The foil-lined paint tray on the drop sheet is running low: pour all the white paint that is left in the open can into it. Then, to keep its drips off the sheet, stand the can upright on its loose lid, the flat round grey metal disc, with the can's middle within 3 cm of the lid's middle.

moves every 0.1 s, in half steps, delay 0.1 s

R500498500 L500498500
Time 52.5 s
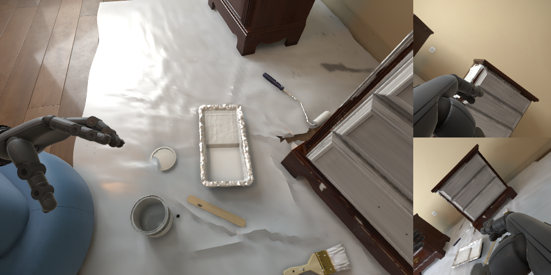C560 R417584184501520598599513497096t517487622i529606624m506607625r482607621e335525131 L454569278578516440438529427096t517513622i529394624m506393625r482393621e369521333

R498504502 L498504500e494506491
R498520502e508518490 L498520502e489514484
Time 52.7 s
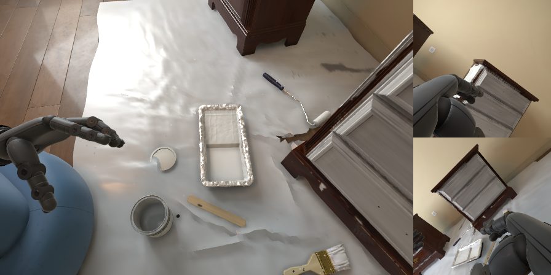C560 R417585184501520598599513496096t517487622i529606624m506607625r482607621e335525131 L455569278578516440438529427096t517513622i529394624m506393625r482393621e369521333

R498536502500500502500e513530483 L498536502500500502500e490526477
R498544500e513538483 L500544500e491532475
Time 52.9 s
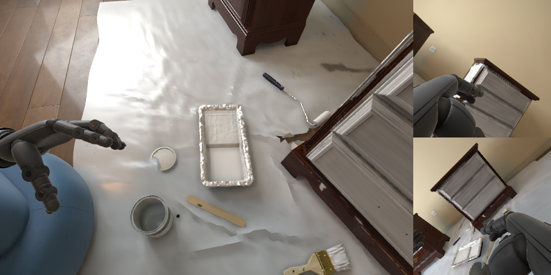C560 R417588184501520598599514497096t517487622i529606624m506607625r482607621e335527130 L454573278578517440438529427096t517513622i529394624m506393625r482393621e368522331

R498542500e512538486 L498542500e496534476
R500534500500500498500e511534484 L500534500e496530480
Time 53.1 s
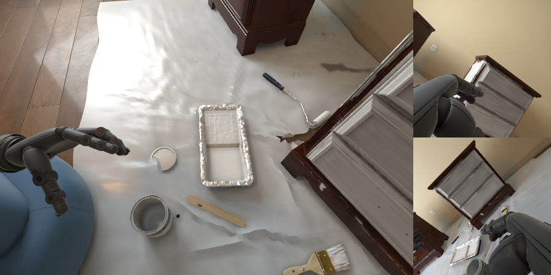C560 R417594184501520598599514497096t517487622i529606624m506607625r482607621e336531128 L454578278578517440437528427096t517513622i529394623m506393625r482393621e367525329

R502518500e509522480 L500520500500500498500e495522483
R502502500 Le494510487
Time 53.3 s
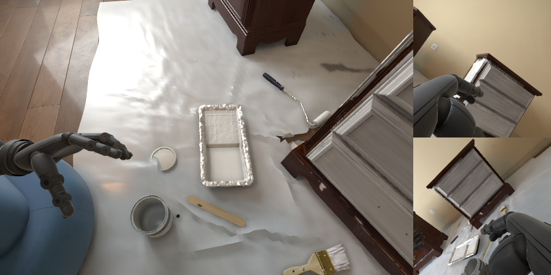C560 R417597184501520598599514496096t517487622i529606623m506607625r482607621e337535126 L454582278578517440437528427096t517513622i529394624m506393625r482393621e366529326

hold
R498496500
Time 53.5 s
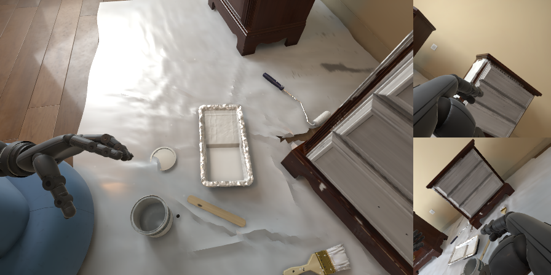C560 R417597184501520598599513497096t517487622i529606623m506607625r482607621e338536125 L454582278578516440438529427096t517513622i529394623m506393625r482393621e365530325

R498500500500500500500 L500500502
hold
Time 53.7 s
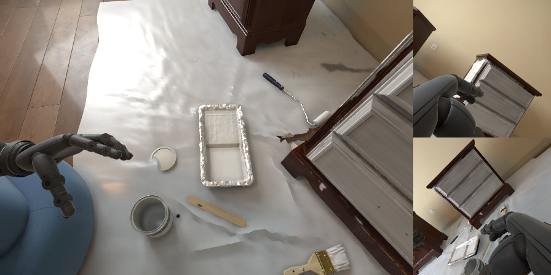C560 R417597184501520598599513497096t517487622i529606623m506607625r482607621e338535125 L454582278578516440438529427096t517513622i529394623m506393625r482393621e365530325

L500502502502502502500t500496501i500504501m500505500r500505500
L498510502509504504500t500490502i499510501m500511500r501511500e513500516
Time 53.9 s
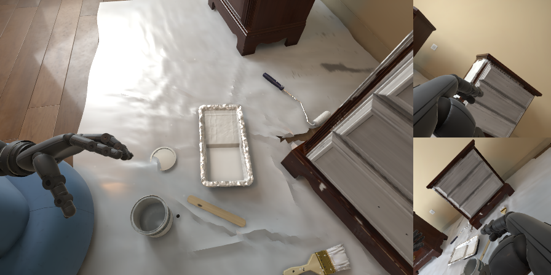C560 R417597184501520598599513497096t517487622i529606623m506607625r482607621e338535125 L454582278578517439437529427096t517513622i529394624m506393625r482393621e365530325

R498498502 L497522505520506511500t500490501i499511501m500512500r501512500e524498530
L497536505531510515500t500488501i499512500m500512500r501512500e529496535
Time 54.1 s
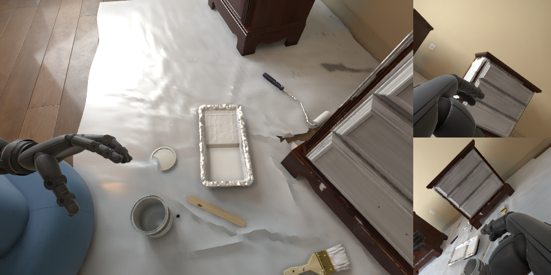C560 R417597184501520598599513497096t517487622i529606623m506607625r482607621e338535125 L454584278576521439435531430089t517506623i528401625m506400625r483401621e366529327

L497550505538514519500t500489500i499512500m500512500r501512500e535498536
L495564505540514521500t500489500i499512500m500512500r501512500e527500526
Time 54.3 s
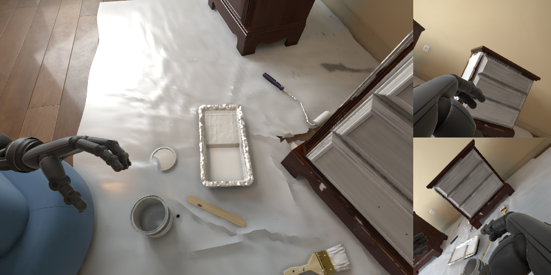C560 R417597184501520598599513497096t517487622i529606623m506607625r482607621e338535125 L454589279572534439431535437076t517500624i528408625m506407625r483408621e369529331

L495572507545516522500t500489500i500505500m500510500r501510500
L495578505545516522500i500504500m500502500
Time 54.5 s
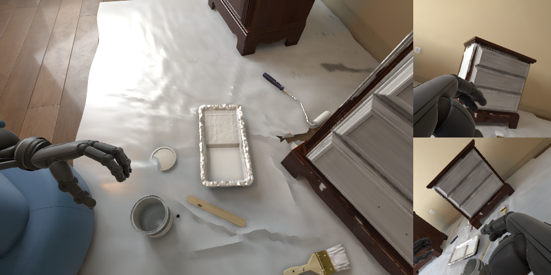C560 R417597184501520598599513497096t517487622i529606623m506607625r482607621e338536125 L453598279565549442424538447061t517493624i527416625m506415625r484415621e373529334

L497582505545514522500t500501500m500501500r500501500e515518493
R500498500 L498586502545514524500t500498500i500503500m500502500r500501500e518524489
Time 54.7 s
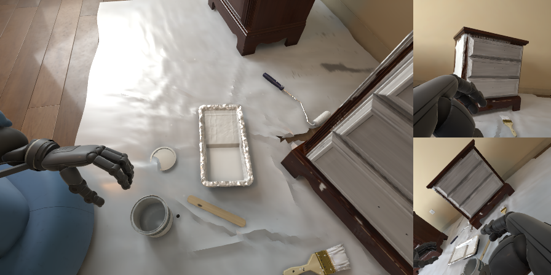C560 R417597184501520598599513497096t517487622i529606623m506607625r482607621e338536125 L452607280557564448418540458055t517488624i527417625m506417625r484419621e373530333

L498588502545516524500t500490499i500506499m500505499e514528479
L496590503545516522500t500499500i500501500m500501500e523532480
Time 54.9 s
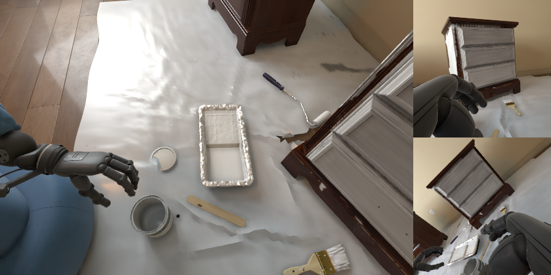C560 R417597184501520598599513497096t517487622i529606623m506607625r482607621e338536125 L452617280548577457413538470054t517489624i527419625m506418625r484419621e376532332

L498588500545516522500t500496500i500503500m500502500e528536477
L500584500543514523500t500503500i500498500m500499500e527538469
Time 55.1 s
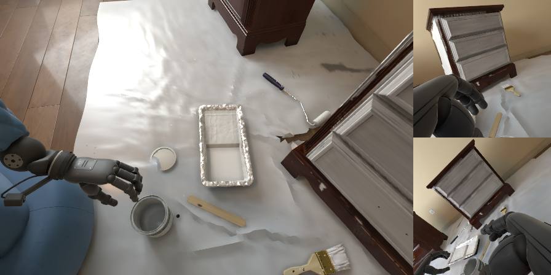C560 R417597184501520598599513497096t517487622i529606624m506607625r482607621e338536125 L451628281539587468408535482048t517485624i526421624m506420624r484419621e378536330

L500574498540514521500t500502500i500499500e527536469
L500562498534512518500m500499500e528530475
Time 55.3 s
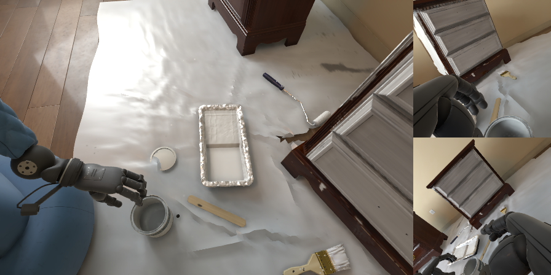C560 R417597184501520598599513496096t517487622i529606623m506607625r482607621e338535125 L451638281530593481405529491048t517485624i527421624m506420624r484419621e381540327

L500548498527510513500e527526479
L500534498522508510500e523520484
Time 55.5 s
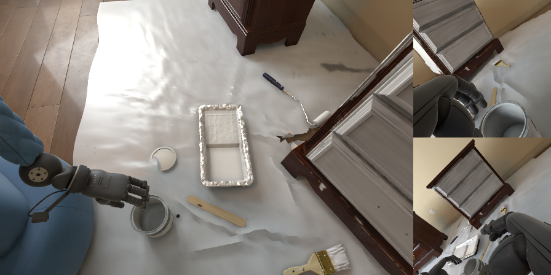C560 R417597184501520598599513497096t517487622i529606623m506607625r482607621e338536125 L451644281523597491403523499051t517487624i527420625m506419624r484419621e384543324

L500520500516506507500e519512491
L500508500
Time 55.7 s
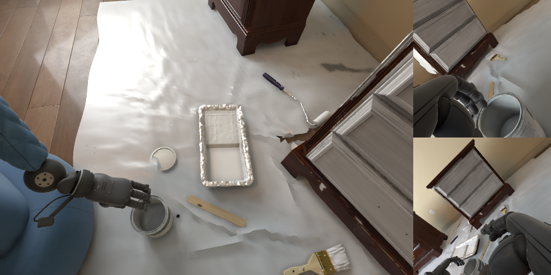C560 R417597184501520598599513497096t517487622i529606623m506607625r482607621e338536125 L451648281520598497402520503051t517487624i527420625m506419624r484419621e387545323

hold
L500498500
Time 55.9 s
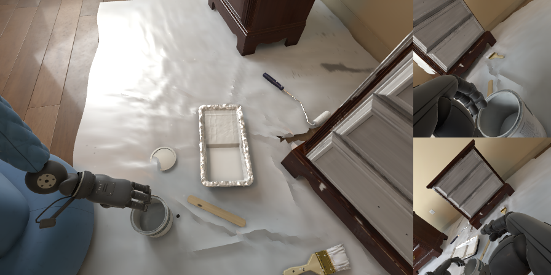C560 R417597184501520598599513496096t517487622i529606623m506607625r482607621e338535125 L451649281519598499402519504051t517487624i527420625m506419624r484419621e388546322

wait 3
L500496502
hold
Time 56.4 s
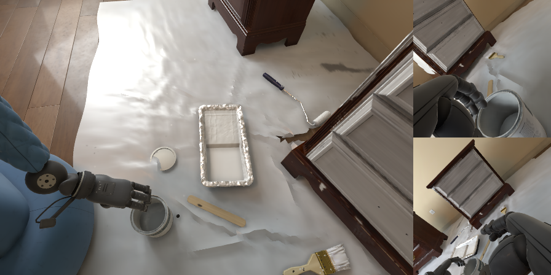C560 R417597184501520598599513497096t517487622i529606623m506607625r482607621e338535125 L451648281519598499402519504051t517487624i527420625m506419624r484419621e388546322

L500496500
hold
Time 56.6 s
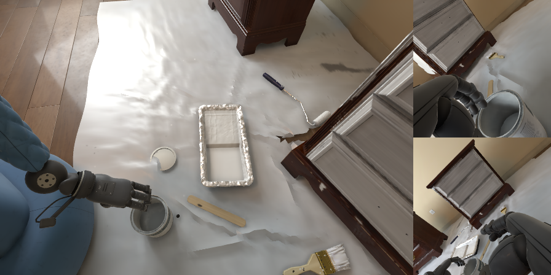C560 R417597184501520598599513497096t517487622i529606623m506607625r482607621e338535125 L451648281519598499402519504051t517487624i527420625m506419624r484419621e388546322

hold
L494500487500502502500
L487506476501504504500e511508494
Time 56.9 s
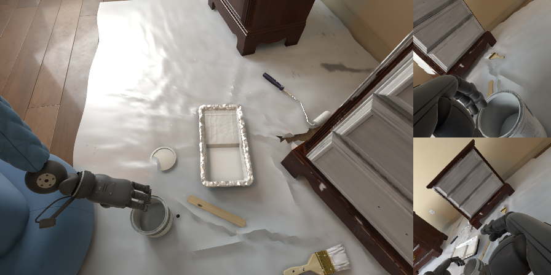C560 R417597184501520598599513497096t517487622i529606623m506607625r482607621e338535125 L451648281519598499402519504051t517487624i527420625m506419624r484419621e388546322

L487528476501504504500e530518488
L493552485t500497500i500503500m500503500r500503500e537528471
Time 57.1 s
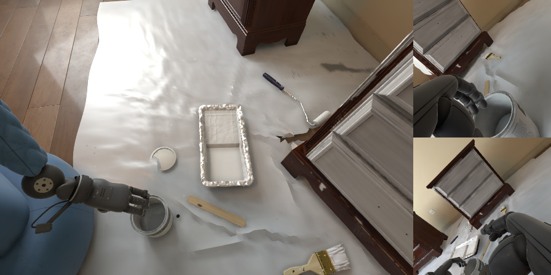C560 R417597184501520598599513497096t517487622i529606623m506607625r482607621e338535125 L449650278517598499402518506051t517487624i527420625m506419624r484419621e389546322

L496564491500502502500t500496500i500502500m500501500e539532456
L497566494t500489499i500505500m500503500r500505500
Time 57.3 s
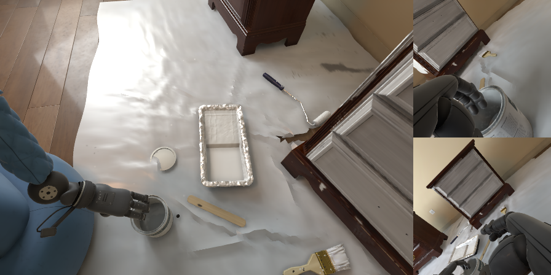C560 R417597184501520598599513497096t517487622i529606623m506607625r482607621e338536125 L449656276517599499402517506049t517486624i526421625m506420624r485421621e393549319

L498556500t500496500m500504500
L500542500t500495499i500504500m500502500r500505500
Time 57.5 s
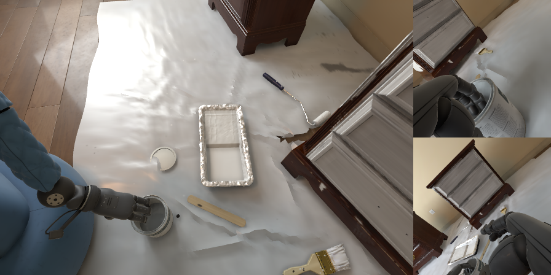C560 R417597184501520598599513496096t517487622i529606623m506607625r482607621e338535125 L449664276516599499402516507042t517481623i526423625m506421624r485423621e397553314

L500528500t501486497i499509498m500506499r500504500
L500518500t500499500i500503500m500504500
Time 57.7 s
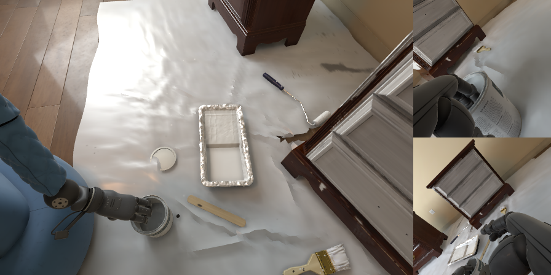C560 R417597184501520598599513496096t517487622i529606623m506607625r482607621e338535125 L449668276516599499402516507038t517479623i526425625m506424624r485426621e401555309

L498510502t500495500i500504500m500502500
Lt501488497i499508499m500505499
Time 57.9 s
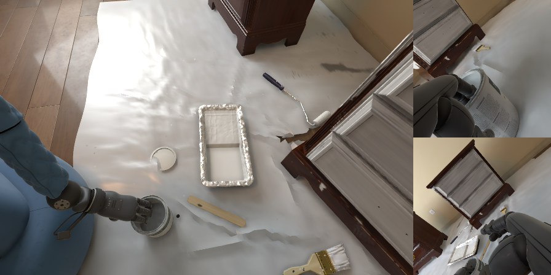C560 R417597184501520598599513497096t517487622i529606623m506607625r482607621e338535125 L449670276516599499402516507029t517473622i526429624m506427624r485428621e403556307

L500498500t500504501i500499501m500501501
Lt500503501i500500501m500502500r500503500
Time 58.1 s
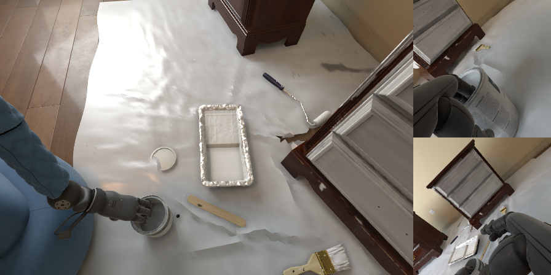C560 R417597184501520598599513497096t517487622i529606623m506607625r482607621e338535125 L449670276516599499402516507020t518468622i525434624m506429624r485428621e403556306

Lt499508502i500502501m500503501r500505500
Lm500505500r500505500
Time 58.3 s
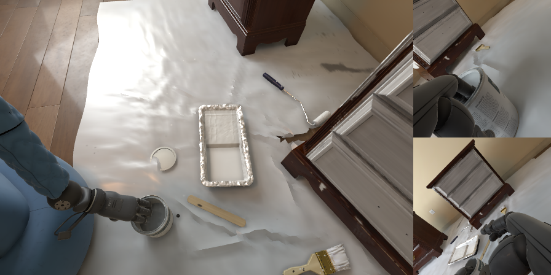C560 R417597184501520598599513497096t517487622i529606623m506607625r482607621e338535125 L449670276516599499402516507028t517474623i526431625m506429624r485429621e403556306

Li499506499r500505500
Li499506500m500505500r500505500
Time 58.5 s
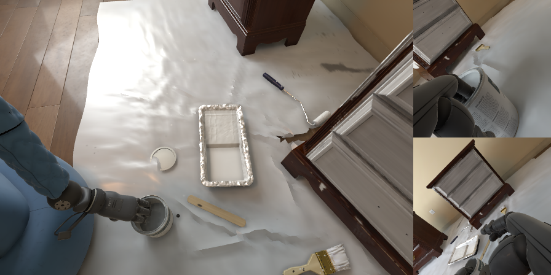C560 R417597184501520598599513497096t517487622i529606624m506607625r482607621e338535125 L449670276516599499402516507025t517475623i525435625m506432625r486432621e403556306

Lm500505500r500505500
Li500504500m500505500r500505500
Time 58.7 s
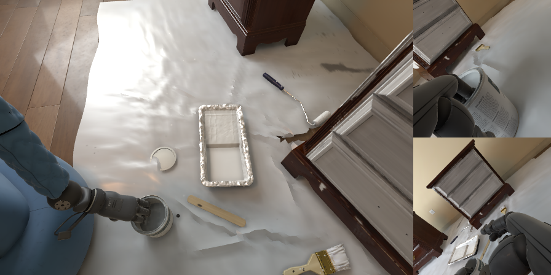C560 R417597184501520598599513497096t517487622i529606623m506607625r482607621e338535125 L449670276516599499402516507022t517475623i525438625m506435625r486435621e403556306

Li499506500m500505500r500505500
Lm500505500r500505500
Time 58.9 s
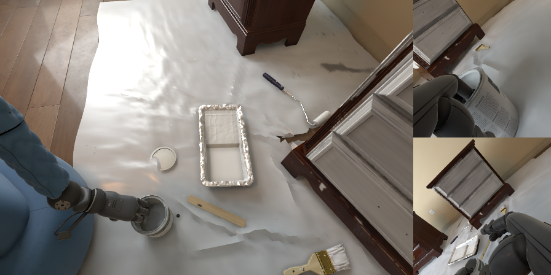C560 R417597184501520598599513497096t517487622i529606623m506607625r482607621e338535125 L449670276516599499402516507020t517475623i525441625m506438625r486438621e403556306

Li499505500m500505500r500505500
Li499505500m500505500r500505500
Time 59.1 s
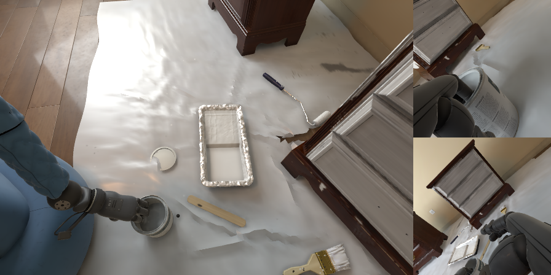C560 R417597184501520598599513497096t517487622i529606624m506607625r482607621e338535125 L449670276516599499402516507016t517475623i524444625m506441625r486441621e403556306

Lm500505500r501506500
Lm500505500r500500499
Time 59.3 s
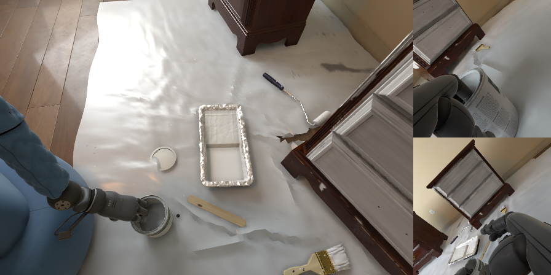C560 R417597184501520598599513497096t517487622i529606623m506607625r482607621e338535125 L449670276516599499402516507014t517475623i524446625m506444625r487444622e403556306

Lt500494499i500504498m500501499r500502499
Lt501483496i499508496m500503498r500503499
